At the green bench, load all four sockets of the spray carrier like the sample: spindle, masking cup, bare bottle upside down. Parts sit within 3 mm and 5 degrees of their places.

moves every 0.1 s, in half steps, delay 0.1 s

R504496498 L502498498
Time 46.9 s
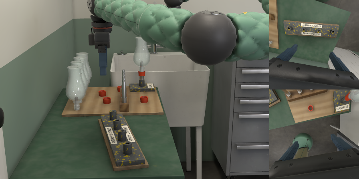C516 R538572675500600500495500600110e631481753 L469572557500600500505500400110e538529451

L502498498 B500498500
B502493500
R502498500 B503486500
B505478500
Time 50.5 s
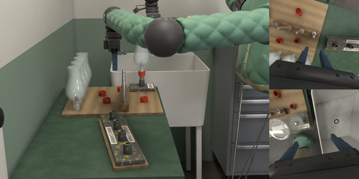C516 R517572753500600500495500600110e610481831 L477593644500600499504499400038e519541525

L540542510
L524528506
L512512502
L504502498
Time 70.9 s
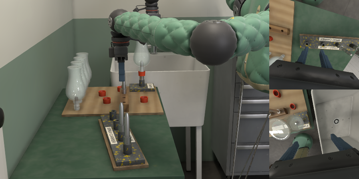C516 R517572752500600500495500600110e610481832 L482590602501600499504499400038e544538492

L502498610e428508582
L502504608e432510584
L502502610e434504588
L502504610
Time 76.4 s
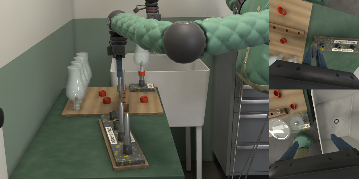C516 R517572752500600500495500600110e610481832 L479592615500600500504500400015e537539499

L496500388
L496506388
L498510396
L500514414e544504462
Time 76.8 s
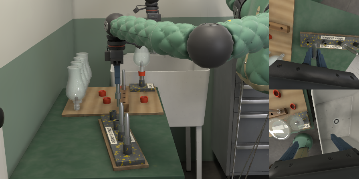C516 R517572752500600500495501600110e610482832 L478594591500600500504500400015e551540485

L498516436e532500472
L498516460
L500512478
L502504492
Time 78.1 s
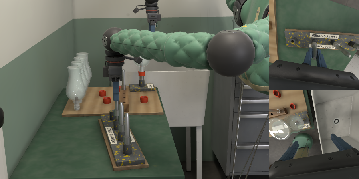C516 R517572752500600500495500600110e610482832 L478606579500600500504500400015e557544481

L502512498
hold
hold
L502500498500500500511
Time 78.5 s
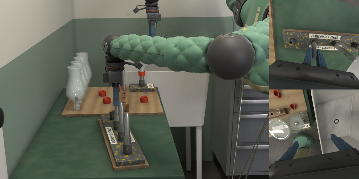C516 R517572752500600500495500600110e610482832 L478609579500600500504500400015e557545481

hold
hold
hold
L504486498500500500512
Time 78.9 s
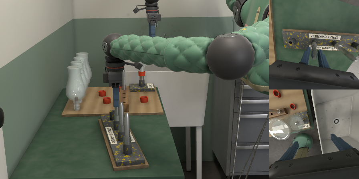C516 R517572752500600500495500600110e610482832 L478609579500600500504500400026e557545481

L504464498
L502450500
L502448500
L502456512
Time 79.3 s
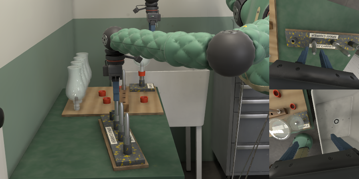C516 R517572752500600500495500600110e610482832 L478600579500600500504500400038e557542481

L502464534
L504472562e456490536
L504478588e440490552
L504482602
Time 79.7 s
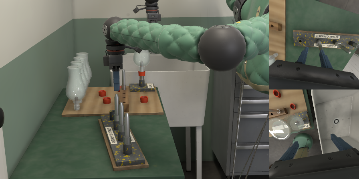C516 R517572752500600500495500600110e610481832 L478594592500600500504500400038e548539487

L506488604
L506486606
L508492602
L508494602
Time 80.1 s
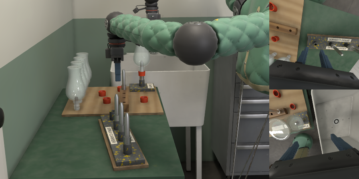C516 R517572753500600500495500600110e610482831 L478593615501600499504499400038e535540502

L506494604e440500582
L506496606
L506496606
L508500608
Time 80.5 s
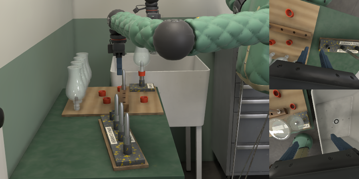C516 R517572753500600500495500600110e610481831 L479592638501600499504499400038e522539520

L506500606
L506500602
L506500602
L506504606
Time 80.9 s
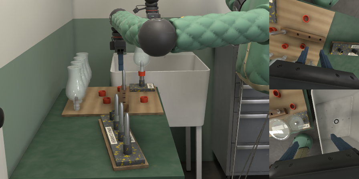C516 R517572752500600500495500600110e610481831 L480593662501600499504499400038e513540540

L506506604
L506508602
L506510600
L506514590
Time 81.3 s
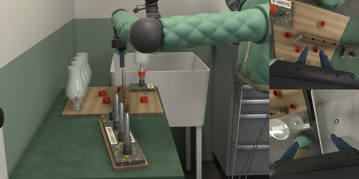C516 R517572753500600500495500600110e610481831 L480595685501600499504499400038e506542561

L506514574
L504516554
L504516532
L502512514
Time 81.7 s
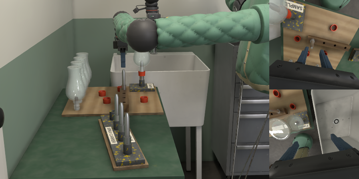C516 R517572753500600500495500600110e609481831 L480600697501600499504499400038e505544573

hold
hold
L502496498
hold
L502506498
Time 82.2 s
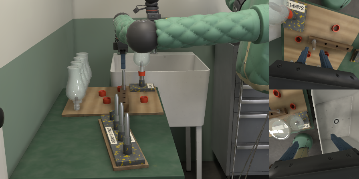C516 R517572753500600500495500600110e610481831 L480600698500600499504499400038e505545574

L502524498
L502540498500500500492
L504550498
L504546498500500500490
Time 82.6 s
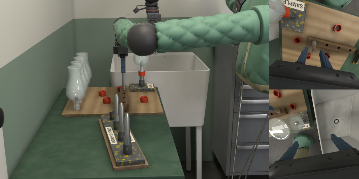C516 R517572753500600500495500600110e610481831 L480608698501600499504499400030e505549574

L502528498
L502510498
hold
hold
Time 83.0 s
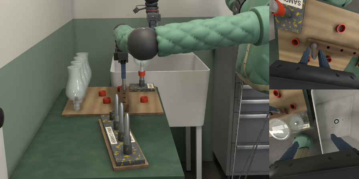C516 R517572753500600500495500600110e610481831 L481613698501600499504499400028e505551574

L502496498502500502472
hold
L502496498500500500500
hold
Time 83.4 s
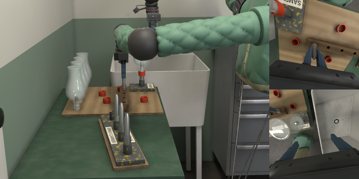C516 R517572752500600500495500600110e610481831 L480613698500600500504500400015e505551574

L502494498
L502476498
L502456498
L502440498
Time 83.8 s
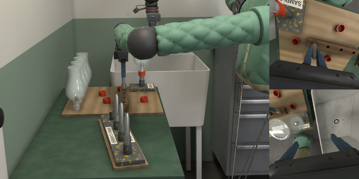C516 R517572753500600500495500600110e610481831 L480609698500600500504500400015e505549574

L502436494
L500446478
L498458458
L494468430
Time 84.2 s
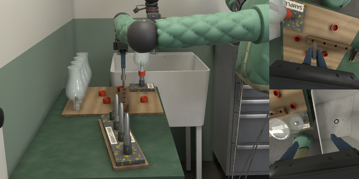C516 R517572753500600500495501600110e610481831 L480598694500600500504500400015e505543569

L492472406
L492478394
L492482394
L492486396
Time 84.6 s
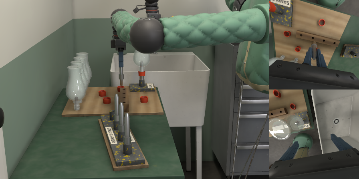C516 R517572752500600500495500600110e610481831 L478594672500600500504500400015e509541550

L492488396
L492490394
L492492392
L492494390e536496422
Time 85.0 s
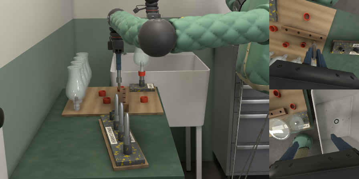C516 R517572753500600499495501600110e610481831 L476593650500600500504500400015e517540530

L490496390e540498422
L492496396e540498428
L492500396
L492504396
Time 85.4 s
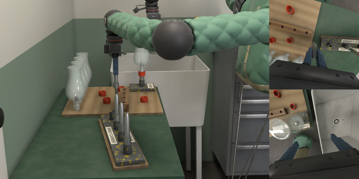C516 R517572752500600499495501600110e610482831 L474593627500600500504500400015e527540512

L492506400
L494512412
L496514434
L496516456
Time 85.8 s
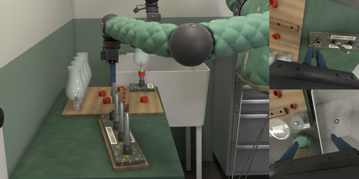C516 R517572752500600500495500600110e610482832 L473596608500600500504500400015e537541499

L498516474
L500508488
hold
hold
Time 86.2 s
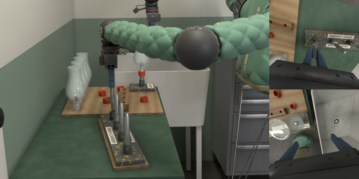C516 R517572753500600500495500600110e610482832 L472599605500600500504500400015e539542497

L504506500
L504518500
L504530500
L502536498
L502536498
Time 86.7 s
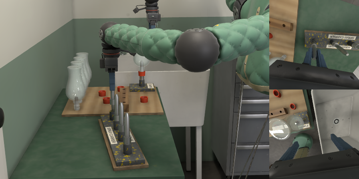C516 R517572752500600500495500600110e610482831 L473604605500600500504500400015e539545497

L502526498e496510506
L502510498
hold
hold
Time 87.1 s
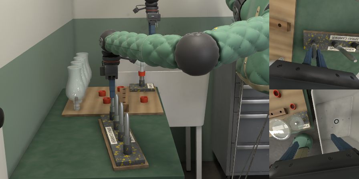C516 R517572752500600500495500600110e610481832 L473609605500600500504500400015e539546498

hold
L502500498500500500511
hold
hold
hold
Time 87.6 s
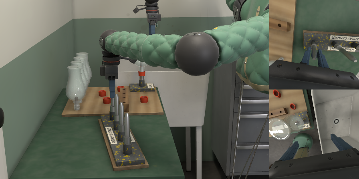C516 R517572752500600500495500600110e610481831 L473609605500600500504500400026e539546498

L502494500500500500512
L502476500
L502458498
L502440500
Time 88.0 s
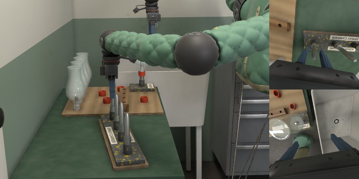C516 R517572752500600500495500600110e610481832 L473606605500600500504499400038e539545498

L502434508
L498450532
L492476556500500500504
L488502576
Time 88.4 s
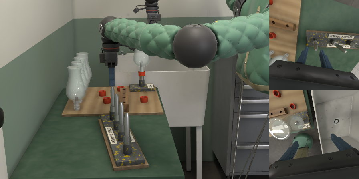C516 R517572752500600500495500600110e610481832 L472595610500600500504500400038e534541503

L488520590500500500511
L488532596e446520582
L488536594502500500508e448522588
L488540588e454526586
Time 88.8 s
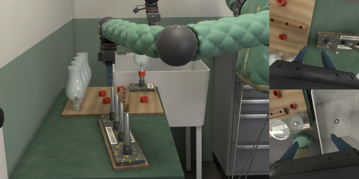C516 R517572753500600500495500600110e610481831 L468601630501600499504499400057e523544519

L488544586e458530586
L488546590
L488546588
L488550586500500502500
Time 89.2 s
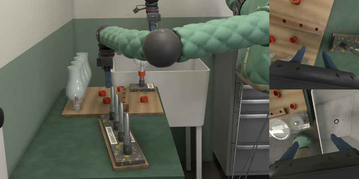C516 R517572752500600500495500600110e610481831 L465611649501600500504500400057e515550536

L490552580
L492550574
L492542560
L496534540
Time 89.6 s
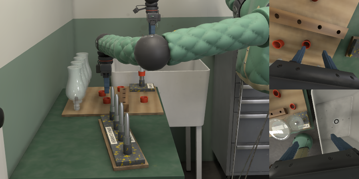C516 R517572753500600500495500600110e610481831 L462622667501600499504499400057e510556552

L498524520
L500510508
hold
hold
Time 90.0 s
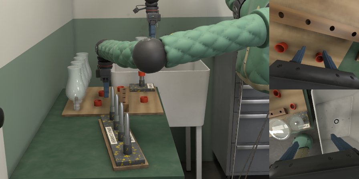C516 R517572752500600500495500600110e610481831 L461627671500600500504500400057e510558555

hold
L490490488500500506500
L478486476500500514500
L462492460500500524500
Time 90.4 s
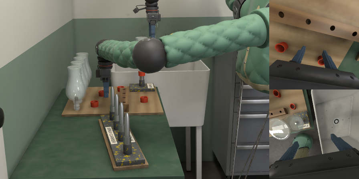C516 R517572753500600500495500600110e610481831 L459626670497600500504500400057e510557553

L450504452500500530500
L454512456500500528500
L470520470500500522500
L486532486500500512500
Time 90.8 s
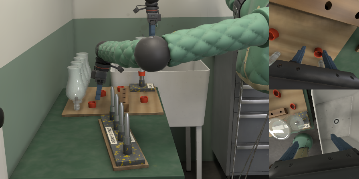C516 R517572752500600500495500600110e610481831 L450628661478598499504500400057e512556546

L496538494
L502526498500500502500
L502526498500500500491
hold
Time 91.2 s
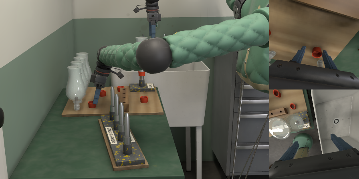C516 R518572753500600500495500600110e609480831 L449631660473596497504498400058e512556547

hold
L502524504
L502524504506502496484
hold
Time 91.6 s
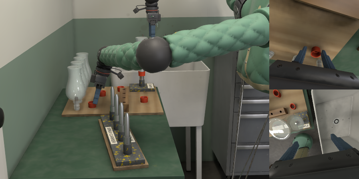C516 R517572752500600500495500600110e609481831 L449631659473596495505496400040e512556547

hold
hold
L504516506
L504502502
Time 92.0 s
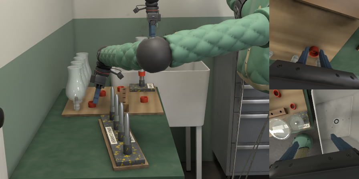C516 R517572752500600500495500600110e609481831 L449631658473596495505496400035e512556547

L504482484
L504460452
L506442422
L512442406
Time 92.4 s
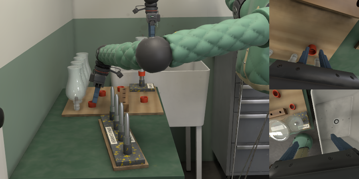C516 R516573753501600499495501600110e610481831 L449627652474597498504499400033e515552536

L512450402
L508458402
L508462402
L512464402
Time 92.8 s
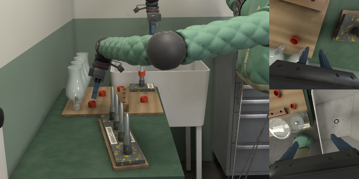C516 R517572752500600500495500600110e610481831 L451617631474597499504500400033e524547518

L516464400
L518464394500500500500
L520468398
L522470396
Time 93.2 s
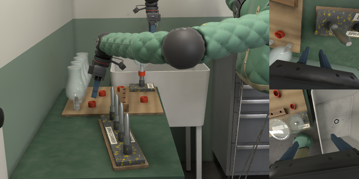C516 R517572752500600500495501600110e610481832 L454609609474597499504500400033e537543500

L524470400
L526470402
L530472400e564482438
L532474400
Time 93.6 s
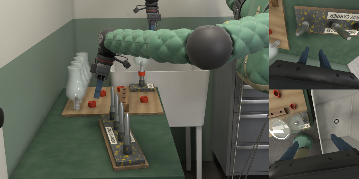C516 R517572752500600500495500600110e610481832 L460603588474597499504500400033e551539485

L534474398
L538474400
L540478404
L542478402
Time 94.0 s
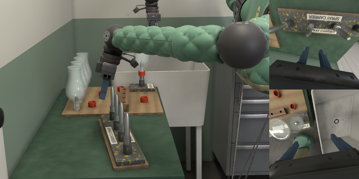C516 R517572752500600500495500600110e610482832 L468598566474597499504500400033e569537472

L544480402
L548482404e582492458
L550484406e582488462
L548486408
